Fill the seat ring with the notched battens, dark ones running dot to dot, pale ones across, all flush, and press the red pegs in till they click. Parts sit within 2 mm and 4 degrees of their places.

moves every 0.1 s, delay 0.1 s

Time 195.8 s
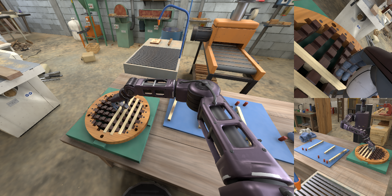C545 R462613343499600505405498530025t513518605i520555605m506556606r491536547l482535543e546557309

R549493499499500500500i500501500r500499503
R555494500i500501500r500499504l501500502
R558498500r500499504l500500501
R557499500499500499500t499501500l500500501
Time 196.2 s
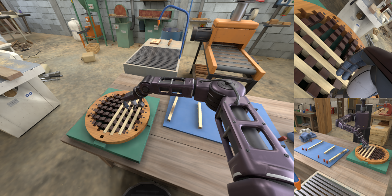C545 R481611343499600504405498530023t513521604i520556605m506557606r491535552l482533547e565557305

R557500500l500500501e544499480
R556500500r500500501l500500501e540499479
R556501500499500500500l500500501e537501478
R556502500l501500501
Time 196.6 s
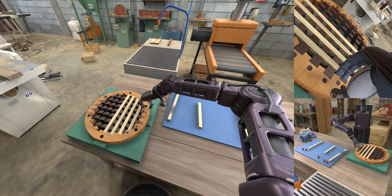C545 R503611343499600504405498530022t512522604i520557605m506557606r491534555l481533548e581557296

R557504500499501499500l501500501
R557505500499501499500
R557505500l500500501
R556505500499500500500
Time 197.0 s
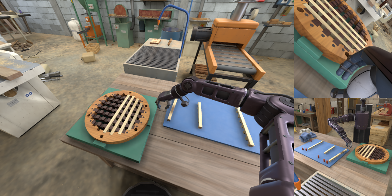C545 R526612343499600503405499531022t512522604i520557605m506557606r491534555l482533549e593560286

R556505500e520501478
R556505500499500499500
R555504500499500499500
R555505500
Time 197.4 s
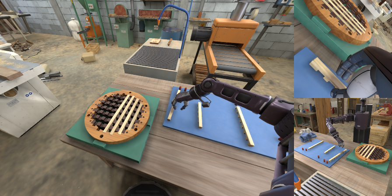C545 R548614343500600502405499531022t512522604i520557605m506557606r491534555l482533549e600561278

R556505500
R553505500499500499500
R545505500
R532507500
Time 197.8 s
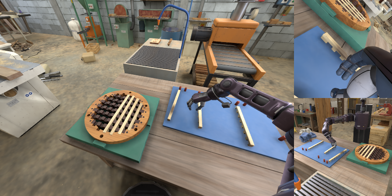C545 R570616343500600500405499531022t512522604i520557605m506557606r491534555l482533549e602563274

R521510500
R511510499
hold
hold
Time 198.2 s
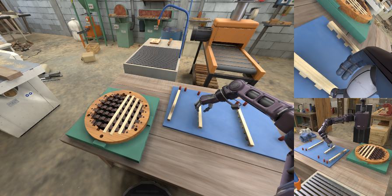C545 R578620343500600500405500531022t512522604i520557605m506557606r491534555l482533549e602564274

hold
R499499500500501500500
hold
R499502500e499499502
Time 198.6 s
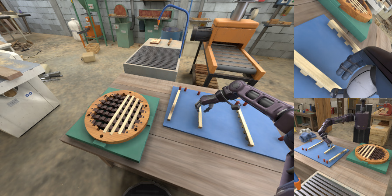C545 R578620343500600500405500531022t512522604i520557605m506557606r491534555l482533549e602564274

R499507499e499500501
R499511499e498503503
R500514499e498506502
R500512500
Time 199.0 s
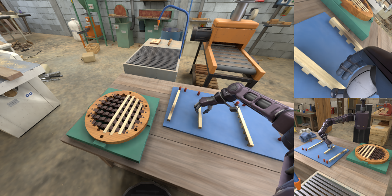C545 R578625343500600500405500531022t512522604i520557605m506557606r491534555l482533549e601566275

R499509500
R498505499t500504500i500496500m500494500
R499503499
R499501499t500504500i500496500m500494499
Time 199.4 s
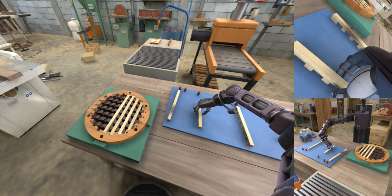C545 R578627343500600500405500531016t512525604i520554605m506553606r491534555l482533549e601567275

Rt500504500i500495500m500494499
Rt500499500m500499500
Rt500501500i500499500m500499500
Rt501507498i500499499m499498498
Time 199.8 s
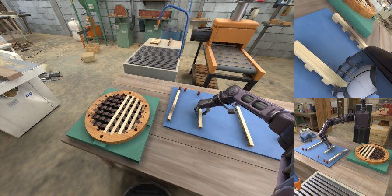C545 R578627344500600500405500531014t512524605i520551606m506551606r491534555l482533549e601567275

Rt501512497i499497499m499495498r500500497l501500498
Ri499496499
Rm500495498
R499498499i499495498r500500498l500500498
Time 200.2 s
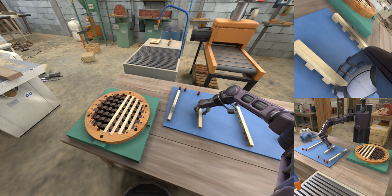C545 R578627344500600500405500531012t513526604i520551606m505551605r492534553l482533548e601567275

R499496499r500500498
R499492500r500500498l500500498
R499488500
R499482499r500500498l500501498
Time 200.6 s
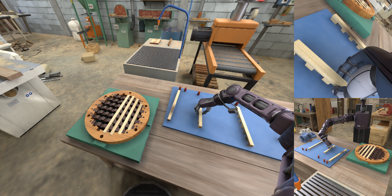C545 R578625344500600500405500531012t513526604i520551605m505550605r492534551l482533545e601566275

R499474499
R499468499
R499466499r500501498l500501499
R499470499
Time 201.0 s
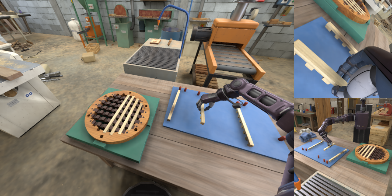C545 R578614344500600500405500531012t513526604i520551605m505550605r492534549l482535544e603562273

R499478500
R499488499
hold
R499498499
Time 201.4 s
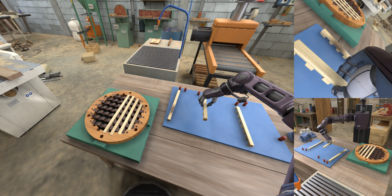C545 R578608343500600500405500531012t513526604i520551605m505550605r492535548l482535543e603560273

hold
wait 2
B500501500
B503509500
B507523500
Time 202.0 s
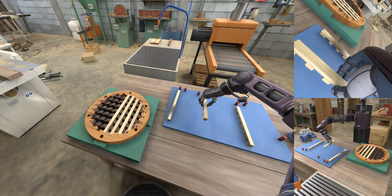C545 R577608344500600500405500531012t513526604i520551605m505550605r492535548l482535543e602560274

B512538500
Rt499510497i500496499r500501499 B515548501
B516550501
B515544501
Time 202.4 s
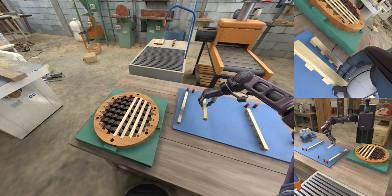C545 R577608344500600500405500531012t512526604i520551605m505551605r492535547l482535543e604560273

B511531500
B505515500
hold
hold
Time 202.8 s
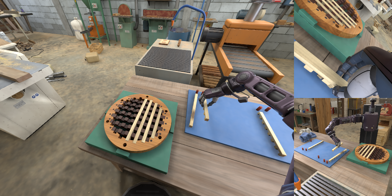C545 R578608343500600500405500531012t511526604i520551605m505551605r492535547l482535543e604560273

hold
Rt502509498r500501500
hold
hold
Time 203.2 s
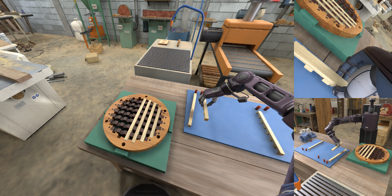C545 R578608344500600500405500531012t512526605i520551605m505551605r492536547l482535543e603560273

hold
R491497499
R481495499
R469496499
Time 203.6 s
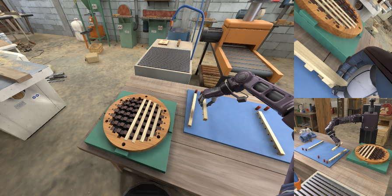C545 R575607344500600500405500531012t512526605i520551605m505551605r492536547l482535543e603560273

R460498499
R449500498
R443500498500499500500e492500511
R440501498e489499515
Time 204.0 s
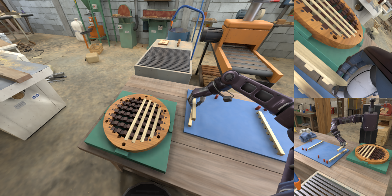C545 R557607343500600500405500531012t512526605i520551605m505551605r492536547l482535543e601560276

R438500499e486498518
R438500498501499501500e483499521
R438500498e480497523
R439501498
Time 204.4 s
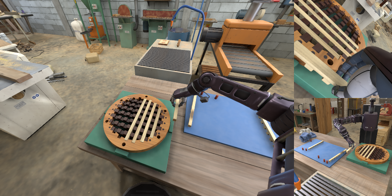C545 R533608343500600500405500530012t512526605i520551605m505551605r492536547l482535543e594559285

R439501498
R439501498
R439500498
R439500498e462496526
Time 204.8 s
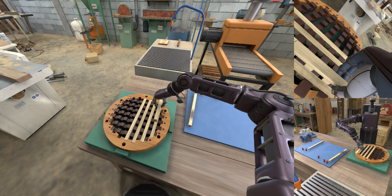C545 R509608343500600500405500530012t512526605i520551605m505551605r492536547l482535543e583558295

R438500498500499501500e460495524
R438501498
R438501498
R439502498501500500500
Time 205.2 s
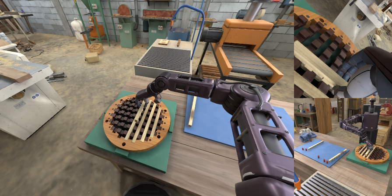C545 R486608342499600500404499529012t512526605i520551605m505551605r492536547l482535543e566557304

R440503498
R448505498501499500500e455501510
R456505498
R467506499
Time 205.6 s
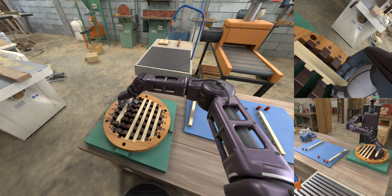C545 R465610342500600500404500528012t512526605i520551605m505551605r492536547l482535543e548557309

R477506499
R488504499
hold
hold
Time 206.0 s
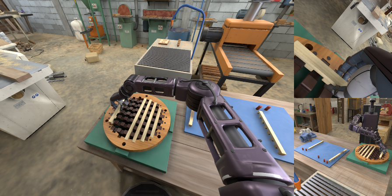C545 R459611342499600501404499528012t512526605i520551605m505551605r492536547l482535543e542559309

hold
R501502499500502500500
R501504499499503500500
R500504499
R500503499
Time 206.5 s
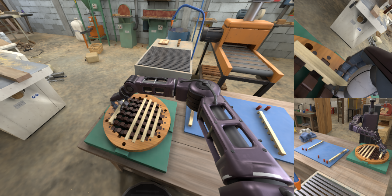C545 R459612342499600500405499531012t512526605i520551605m505551605r492536547l482535543e542559309

R499502499
R500503499
R499503499
R500503499
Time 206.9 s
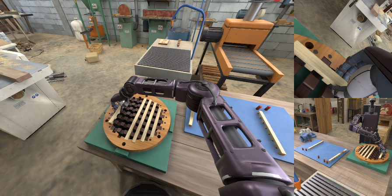C545 R459614342499600500405499531012t512526605i520551605m505551605r492536547l482535543e542560309

R499502499
hold
hold
hold
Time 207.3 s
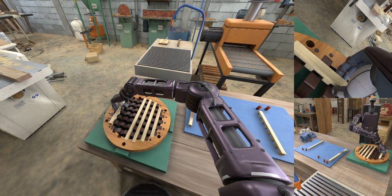C545 R459614342499600500405499531012t512526605i520551605m505551605r492536547l482535543e542560309

R500501499
R500502499501500499500t500507498m500496499
R500502499t500503500i500499500m500499500
Rt500499500i500501500m500501500
Rt500496500i500503500m500503500
